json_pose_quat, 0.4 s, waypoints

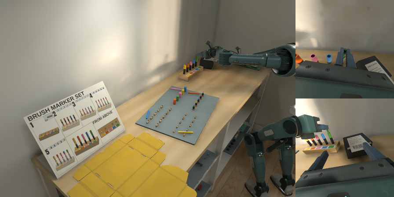R 661 209 109, 67 72 -18, 74 -68 0, 110. L 708 396 152, 85 38 -37, 40 -91 -1, 9. Base. Camera -837 1265 795, 82 -23 -53, -27 -96 0
{"right": {"position": [0.661, 0.209, 0.109], "rotation": [0.257, -0.703, -0.310, -0.586], "gripper": 0.110}, "left": {"position": [0.708, 0.396, 0.152], "rotation": [0.119, -0.809, -0.168, -0.550], "gripper": 0.009}, "base": [0.000, 0.000, 0.000]}

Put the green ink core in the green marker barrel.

{"left": {"position": [0.709, 0.395, 0.133], "gripper": 0.024}}
